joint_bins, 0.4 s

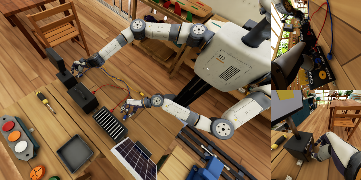R joints 68 65 -90 56 32 -36 135, 647 -709 56, 67 -3 -74, 1 -100 5, 15, tips 15 26 124, 16 69 126, 6 43 74, -10 41 65, -21 39 59. L joints 64 -8 -87 70 15 -43 -5, 605 -249 66, 79 3 -62, -5 100 0, 19, tips 16 -24 124, 15 -71 125, 6 -43 74, -10 -40 66, -22 -39 60. Torso joints 718. Base. Camera 775 -95 791, -41 -27 -87, -68 73 9

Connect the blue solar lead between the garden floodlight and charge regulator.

128 128 128 128 128 128 128 40 128 128 128 128 128 128 128 128 128 128 128 128 128 128 128 128 129 131 129 143 121 127 50 128 128 128 128 129 128 128 128 128 128 128 128 128 128 128 128 128 128 128
